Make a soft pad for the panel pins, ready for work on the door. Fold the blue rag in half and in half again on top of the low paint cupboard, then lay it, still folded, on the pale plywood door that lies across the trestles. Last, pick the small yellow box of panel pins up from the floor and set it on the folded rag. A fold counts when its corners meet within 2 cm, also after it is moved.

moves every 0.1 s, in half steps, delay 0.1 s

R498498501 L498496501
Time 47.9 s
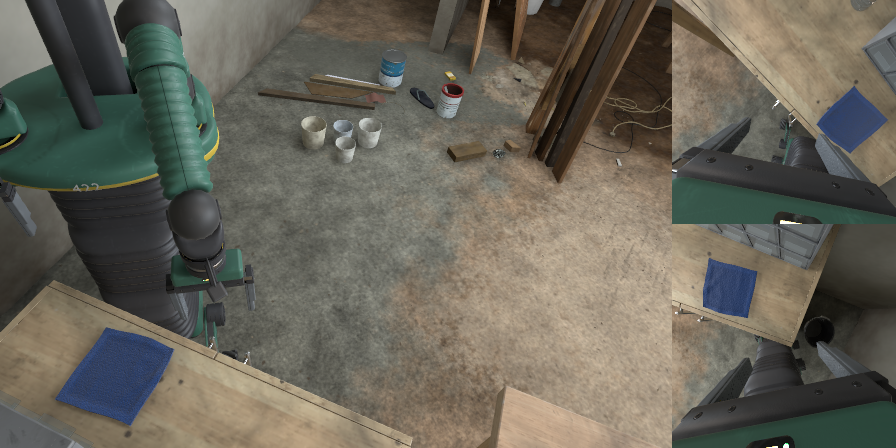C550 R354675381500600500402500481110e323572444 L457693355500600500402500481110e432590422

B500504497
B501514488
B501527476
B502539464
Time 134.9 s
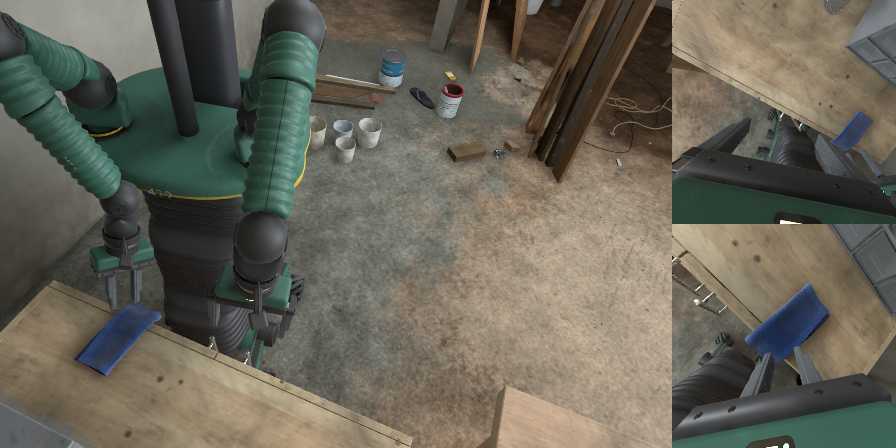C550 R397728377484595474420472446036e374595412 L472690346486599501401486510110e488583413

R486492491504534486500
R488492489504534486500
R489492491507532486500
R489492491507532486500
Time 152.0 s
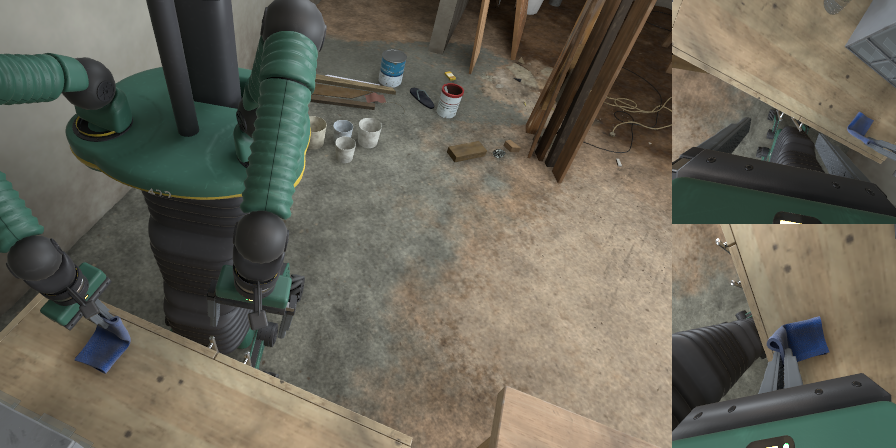C550 R394723362507599514457516411005e349612404 L472690346486599501401486510110e488583413

R483524465507498496500
R485530473
R489532481498498501500
R493528485
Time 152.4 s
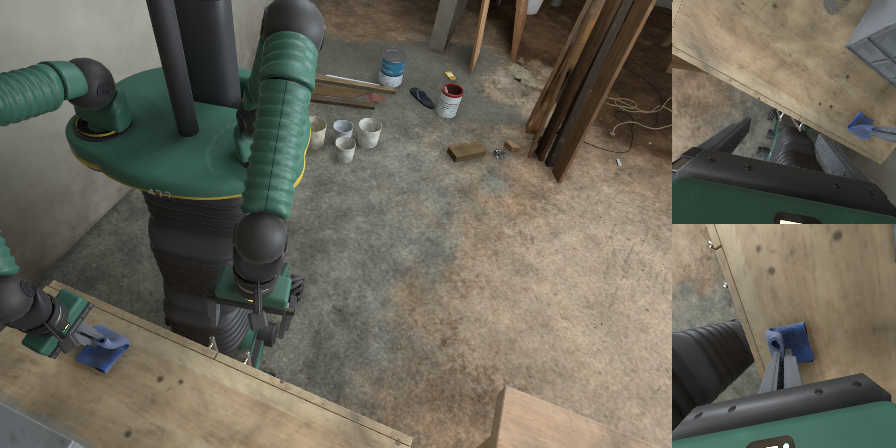C550 R390728354511597522459525412005e349623399 L472690345486599501401486510110e488583413

R494522490497500503500
R496512495
hold
hold
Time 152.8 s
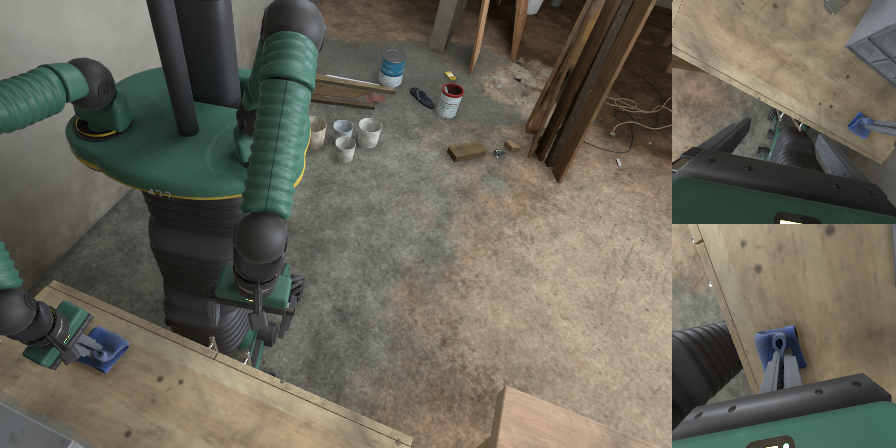C550 R389733352509597521459523412005e350627397 L472690345486599501401486510110e488583413

hold
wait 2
R501500502
R503500500500500497519e496512498
R503500500e496512498
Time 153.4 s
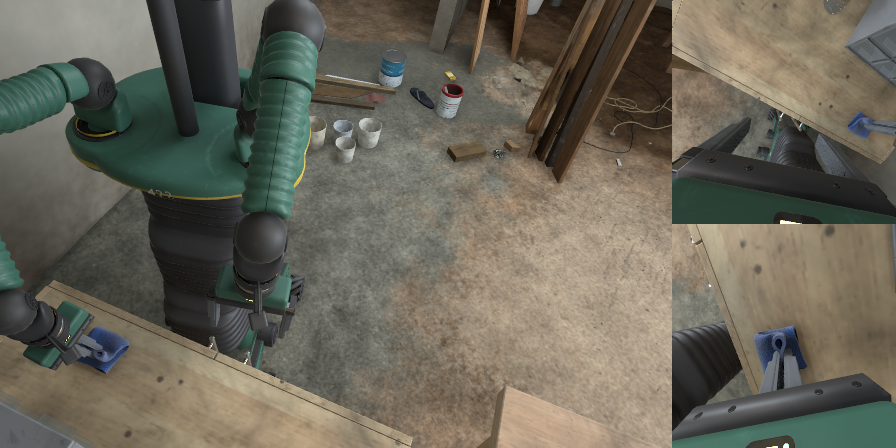C550 R389733351509597520459522412005e350627397 L472690345486599501401486510110e488583413

R500498500500500500500e500508497
hold
hold
hold
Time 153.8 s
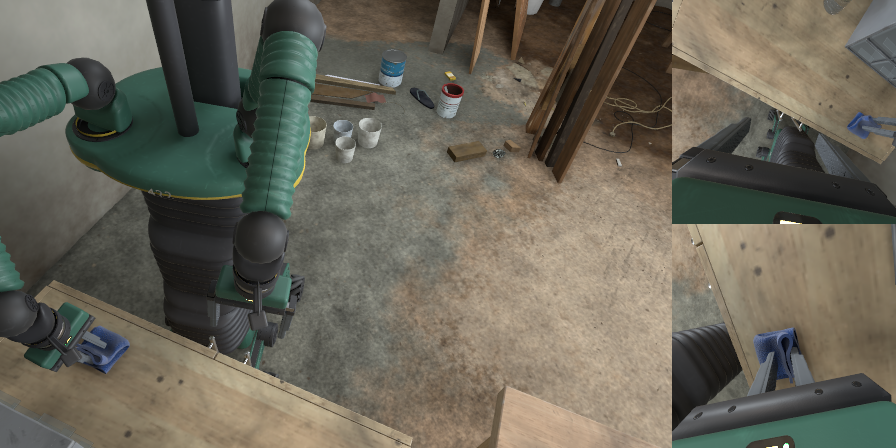C550 R389734351510597521459523412024e350628397 L472690345486599501401486510110e488583413

R498496501
R492494491494500502503
R487490479490502504500
R483484475487508506500
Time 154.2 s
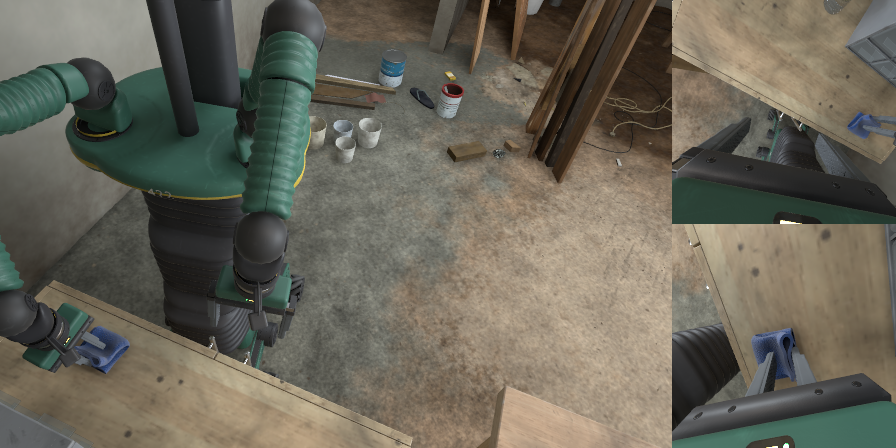C550 R388733349509598518459520411027e350627397 L472690345486599501401486510110e488583413

R482476473484514509500
R485466489482522510500
R491460505485528510519
R492460515488534508500
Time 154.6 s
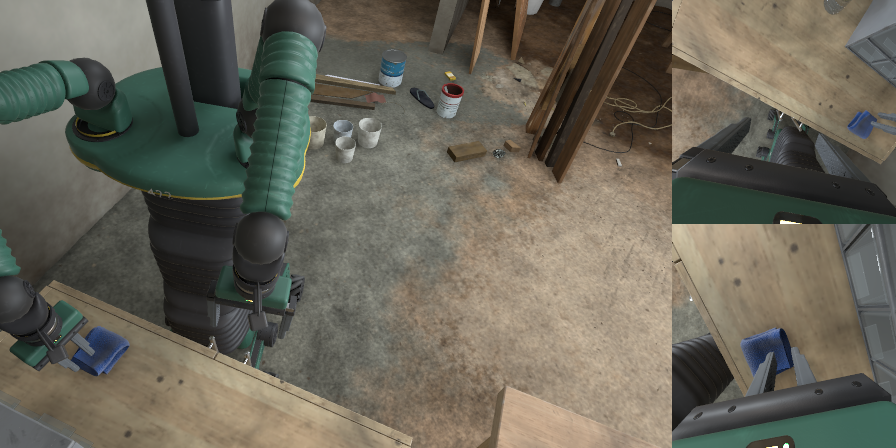C550 R385728345504600506447507416034e350620399 L472690345486599501401486510110e488583413

R496466517491534505500
R496478514496536501500
R499488511500536497500
R498494510502536496500e494496505
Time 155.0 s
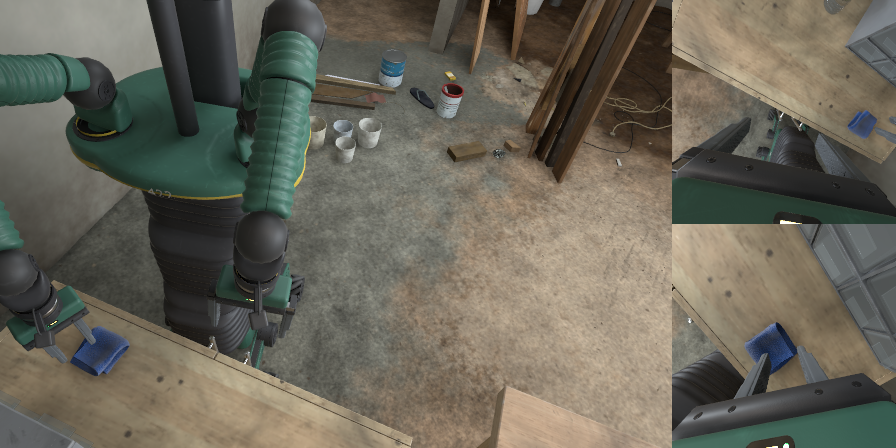C550 R385723348502600500427501432046e352610404 L472690346486599501401486510110e488583413

R498494510500536494500
R501496510500536494500
R499496511502536493500
R499496508502536493500
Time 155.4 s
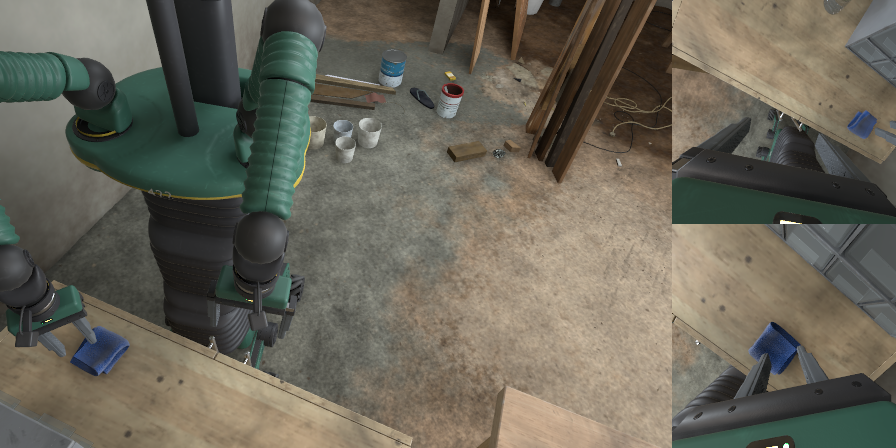C550 R385722350505600500411505454046e351608406 L472690346486599501401486510110e488583413

R499496508500536494500
R499496508500536494500
R498496510500538494500
R498496510500536494500
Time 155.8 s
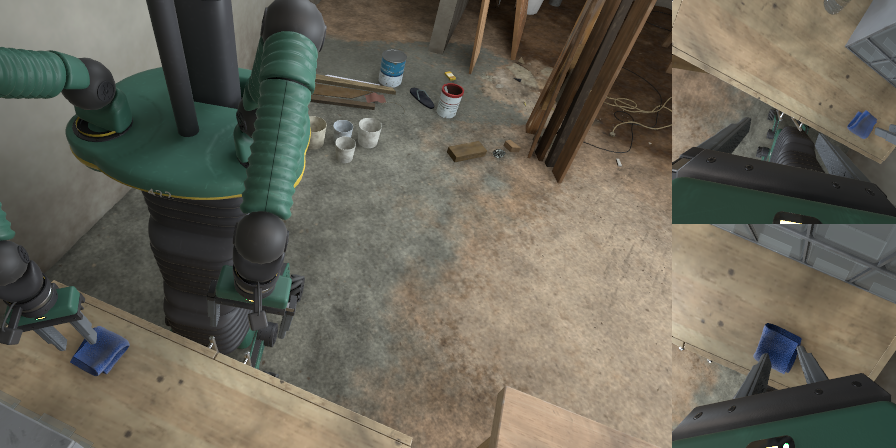C550 R385722351510600498403509480046e351606408 L472690345486599501401486510110e488583413

R501496510502536496500
R499496508503536495500
R499496508502536493500
R498496510500536494500
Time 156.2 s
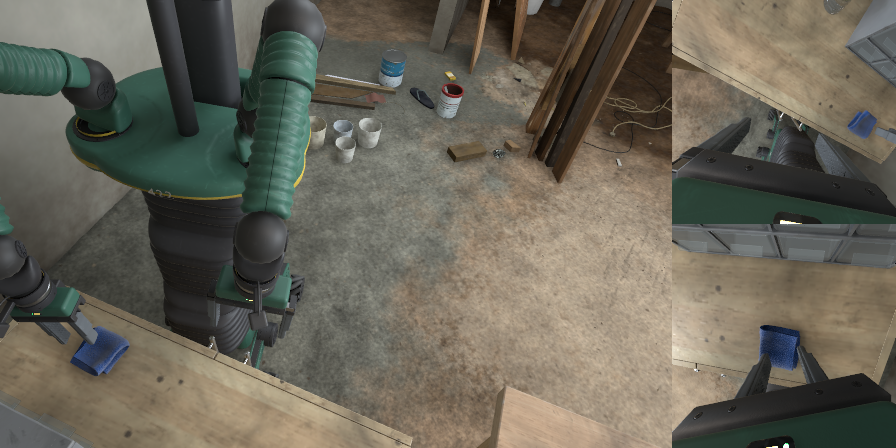C550 R385722352512599497401512503046e352603409 L472690346486599501401486510110e488583413

R498496510500536494500
R499494508500536494500
R499496508500536494500e498494507
R501496507500530494500
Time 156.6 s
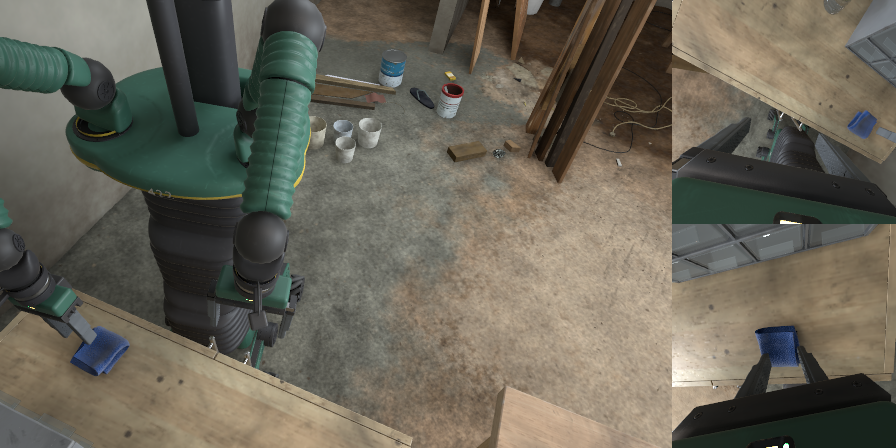C550 R385721354515599493407517533046e353600411 L472690346486599501401486510110e488583413

R498496507500522497500
R498496504502512499500
hold
R500498503500500500500
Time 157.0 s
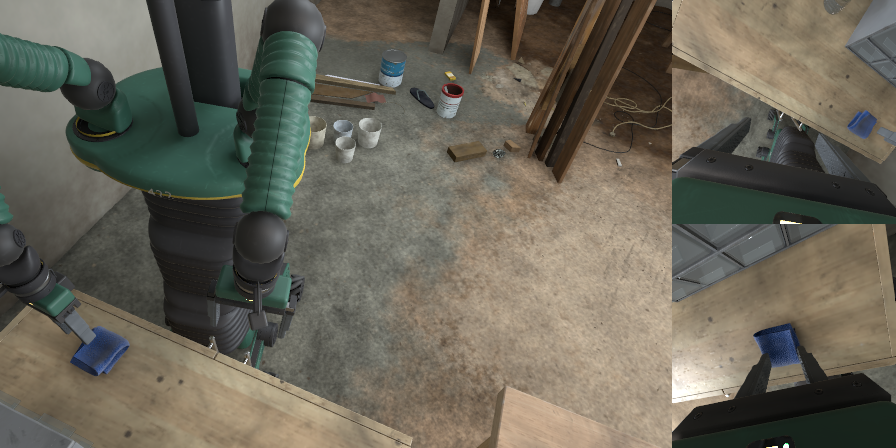C550 R385721355516598492413518546046e353599413 L472690346486599501401486510110e488583413

hold
hold
R497508503499498498506
R497520503
R494536502499496498500
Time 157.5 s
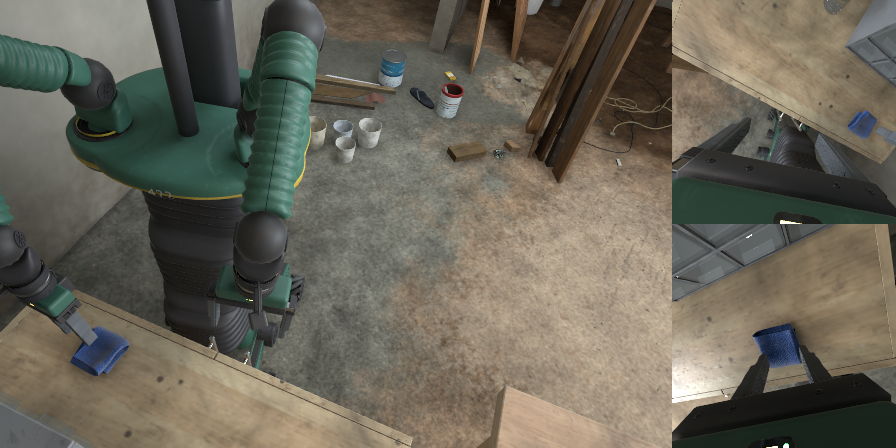C550 R385722355517598492413519545052e352599412 L472690346486599501401486510110e488583413

R493546504499494498500
R494544502499494498500
R497534503
R498528501
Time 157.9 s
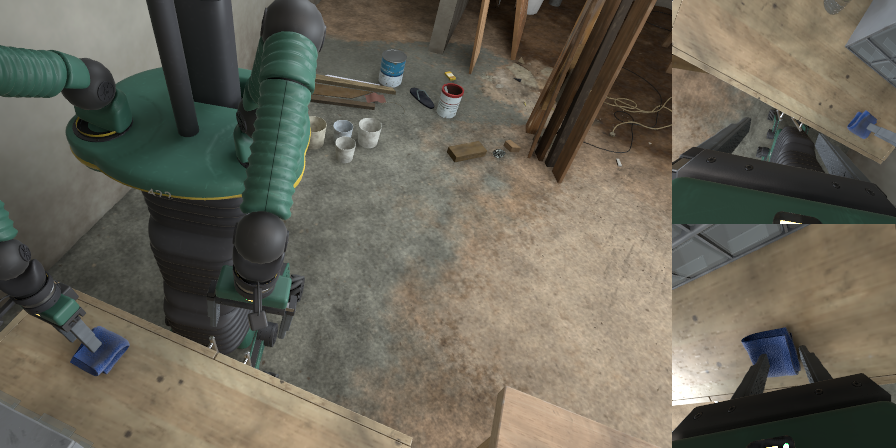C550 R384732355518598492411520542052e351605408 L472690345486599501401486510110e488583413

R500526503
R498522501
R498518501
R500510503
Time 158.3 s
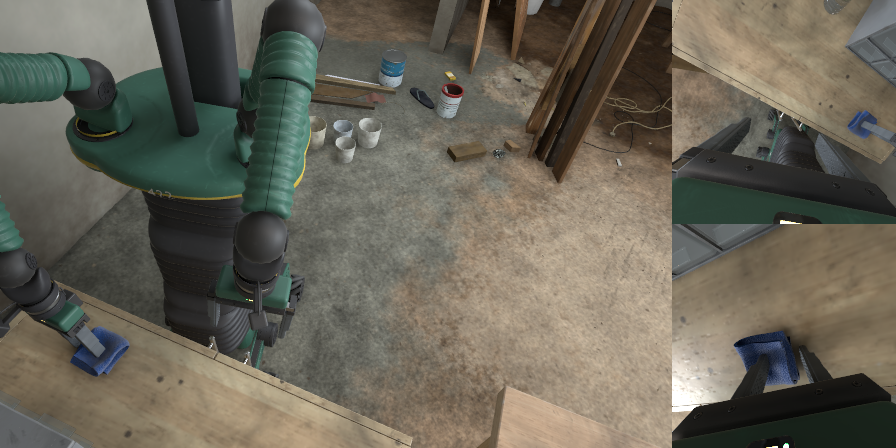C550 R383738355518598492411520542052e351609405 L472690346486599501401486510110e488583413

hold
hold
hold
R501500502499500496497
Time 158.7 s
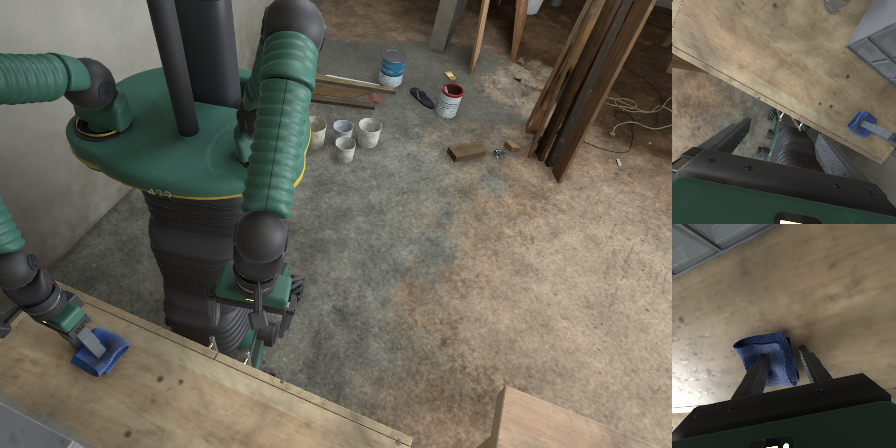C550 R384738355518598491411520542052e351610405 L472690346486599501401486510110e488583413

R506500500496500493490
R507502499496500493500
R507500499496500493492
R509502498496500490500
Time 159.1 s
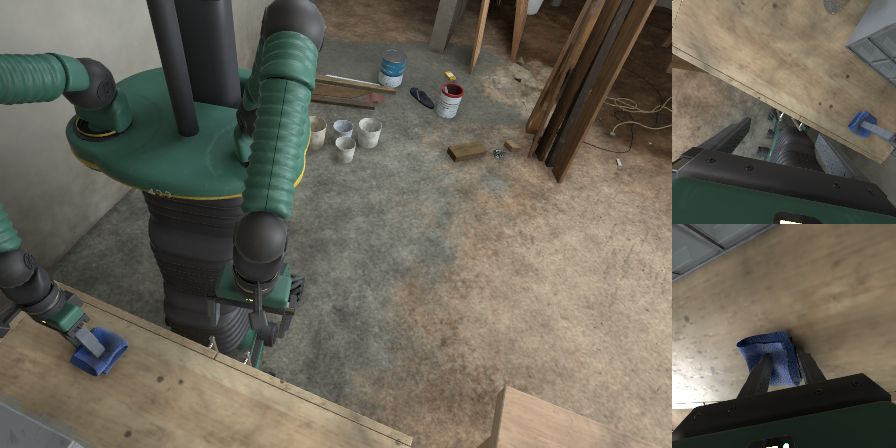C550 R385738354522597489412525541035e349610405 L472690346486599501401486510110e488583413

R507500499496500490494
R506502500495500488500
R503500500493500485493
R501502502493500482500
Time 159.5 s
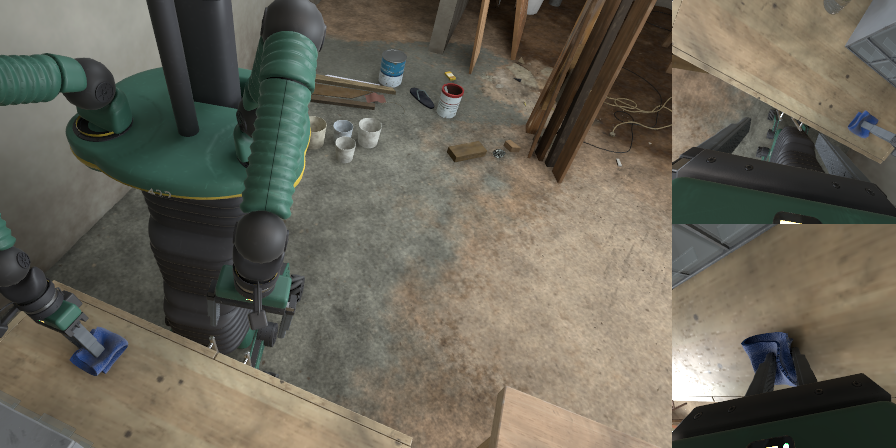C550 R386738354530594486415533540022e343612407 L472690346486599501401486510110e488583413

R497500503490500479493
R495502504489500475500
R495500504488500474500
R495502504491500481496
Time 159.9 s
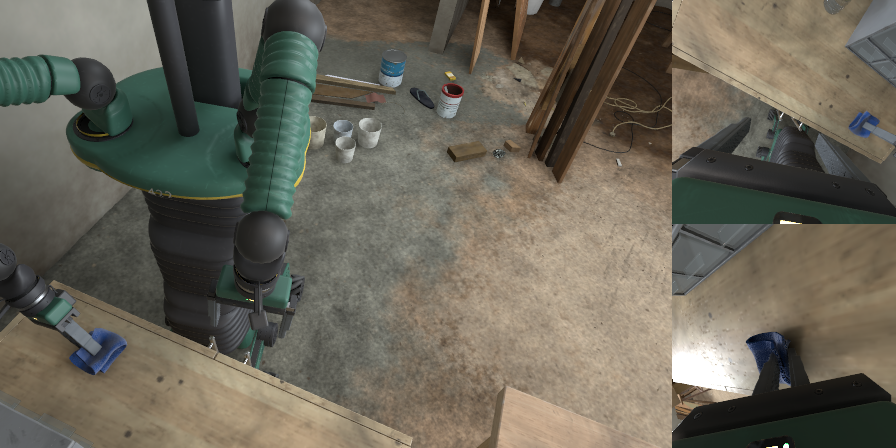C550 R386738354544587480421549537016e330619411 L472690346486599501401486510110e488583413

hold
hold
hold
R498504501500500500493
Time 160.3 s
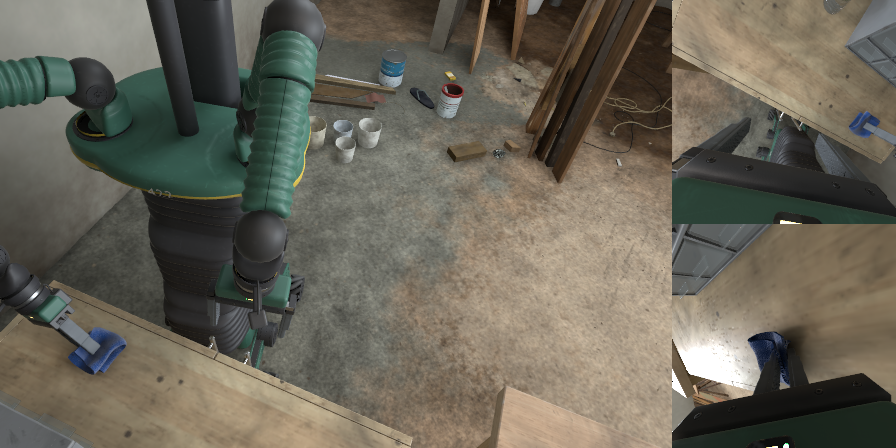C550 R385738354550584477424555535014e322624415 L472690346486599501401486510110e488583413

R498504501500500500493
R498502501500500500494
R498502501501502502494
R498502501501502502494
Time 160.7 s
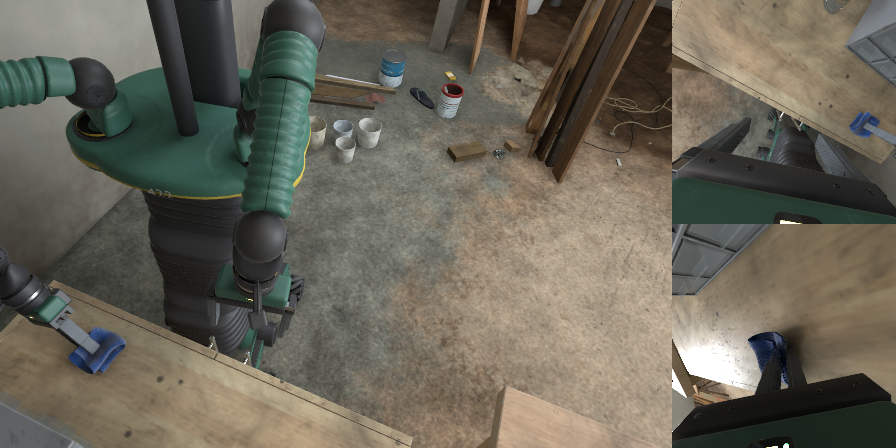C550 R385738354550584477424555536011e322625416 L472690346487599501401486510110e488583413

R498502501500500500500
hold
hold
hold
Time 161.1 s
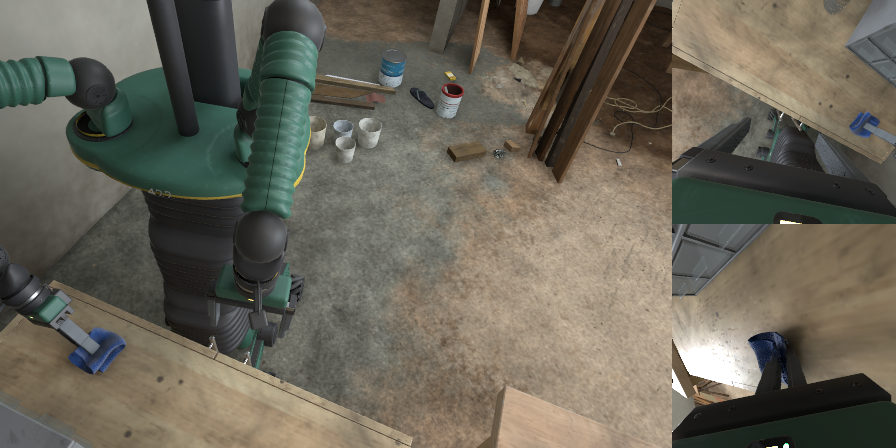C550 R385738354550584477424555536011e322625416 L472690346486599501401486510110e488583413

hold
R500490500502500509500 L489494502494500500470
R501478502506500516500 L478490506489502499500
R501462502511500522500 L483490504
R503448503512500526500 L495494504
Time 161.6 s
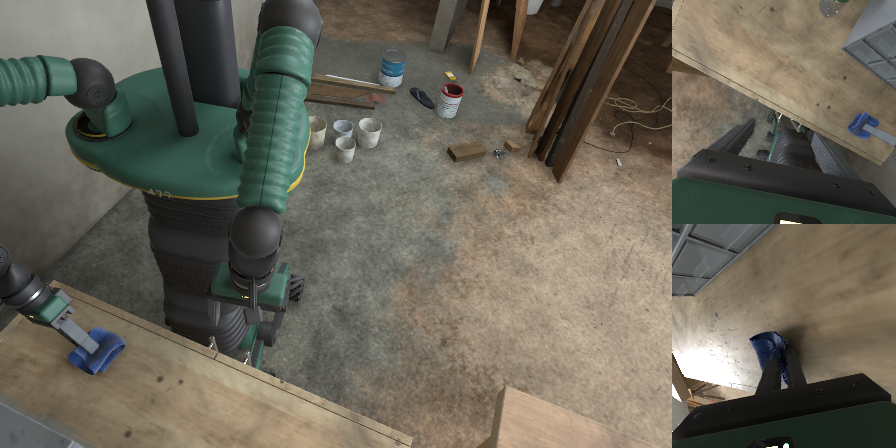C550 R385736354545587479422550537011e326619414 L470689346487599498401487511089e487582415

R503436500514500528500
R503428503515500529500e581432504
R497422508513500531500
R490420522513498531500 L495496504497500500500
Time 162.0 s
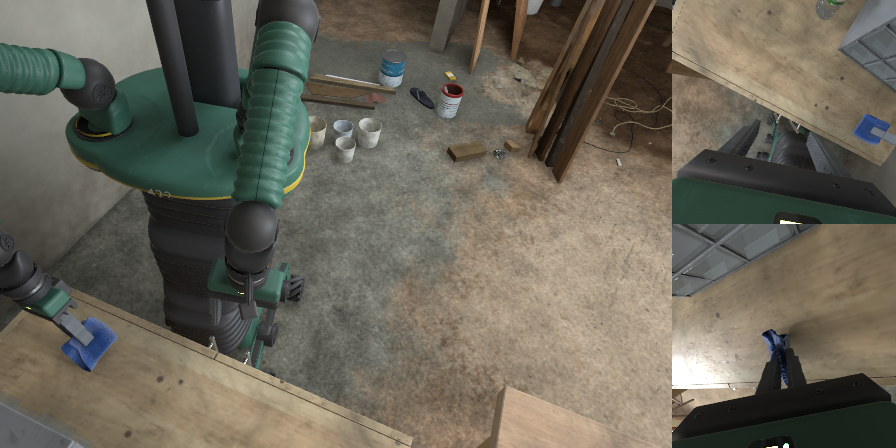C550 R386724354528595487414531541011e343603413 L469689346487599496401487511080e486581416

R483426544512494526500 L471486506485500498500
R476434566509488519500 L445476510470502497500
R472444583506486513500 L429470516464504495500
R468452591506484510500 L427468516464504495500
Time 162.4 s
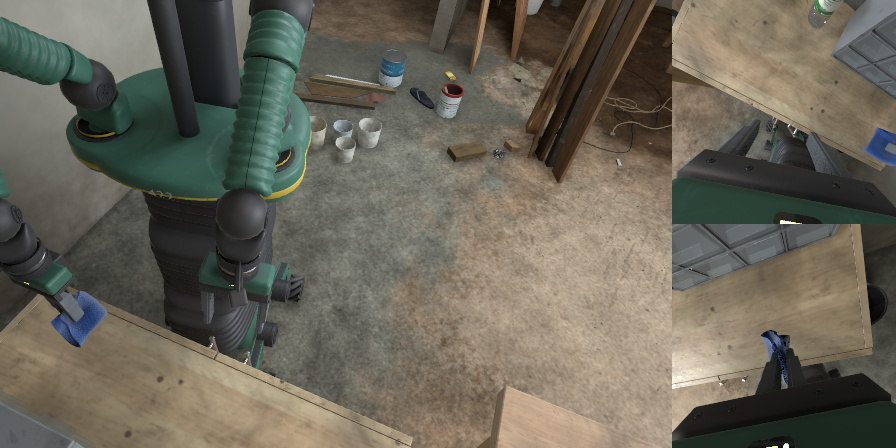C550 R383709362510599495409511539011e354590422 L464687346488598486401490513080e482578422

R467456590506484510500 L428468515464504495500
R472462580506486510500 L433470511465504496500
R480472560505490509500 L448476508473504497500
R489480539505494506500 L466484506483502499500
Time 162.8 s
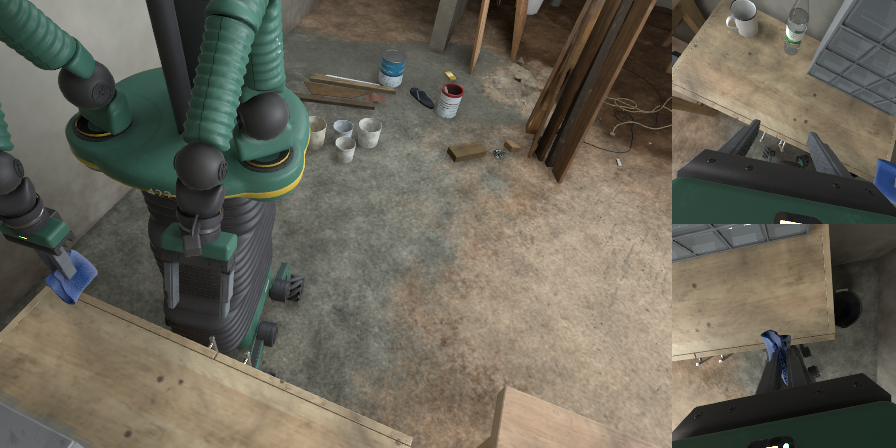C550 R376700379503600498405503530010e358580437 L449681349491592461402498517080e470573438

R496490520503496503500 L484492503
hold
hold
L501498502
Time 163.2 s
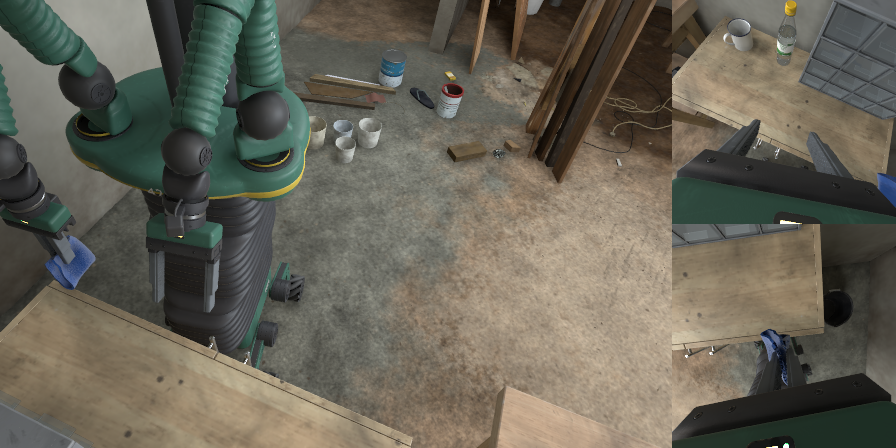C550 R375697384500600500404500527010e361578442 L444679350492588454402500518080e468572442

hold
hold
hold
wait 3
B499502504
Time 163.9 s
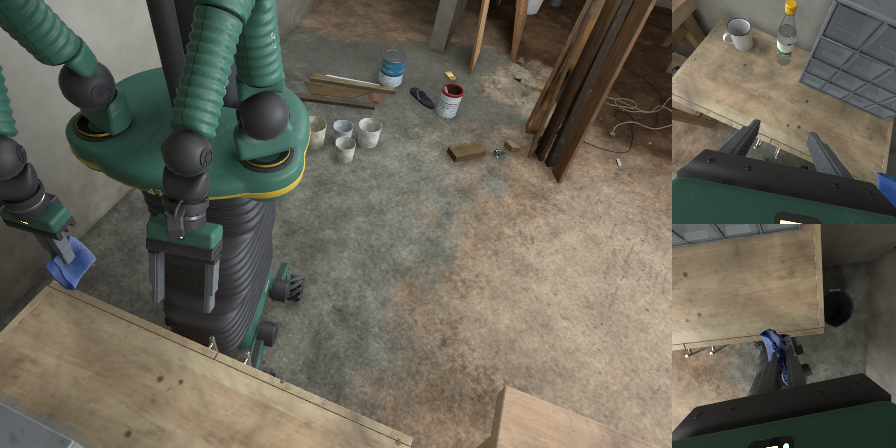C550 R375697384500600500404500527010e361578442 L444679350491589454402500518080e468572442

R500496503501498502500 B497506511
R503496503 B495511520
L508498503498500501500 B493516529
R510496502 B490521538
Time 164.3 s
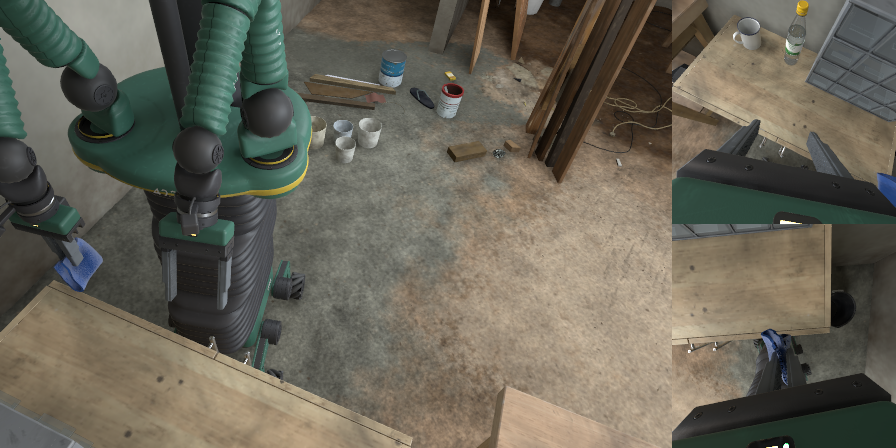C550 R381698383501600500403500523010e364578440 L452679352494589454401501514080e471572444

B488525546
B486528553
B483531559
B481534565
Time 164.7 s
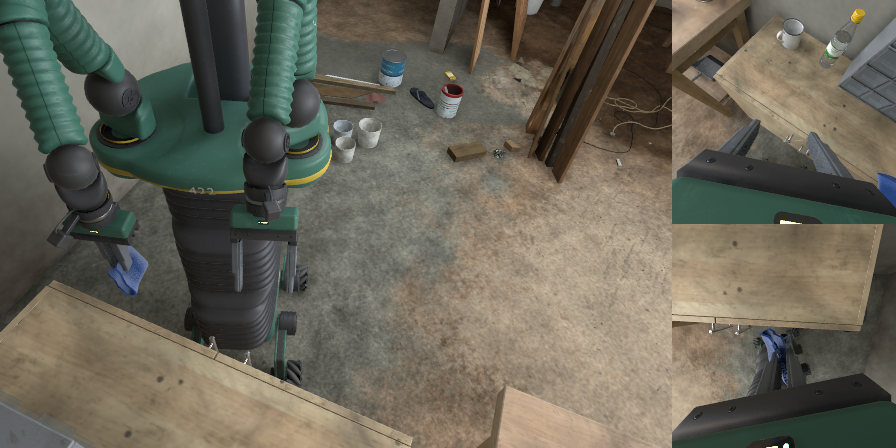C550 R408698381500600501400500508010e381578435 L483679361500588453400500499080e486572454

B480536571
B479538575
R501496504499498498500 B478540578
B478541579
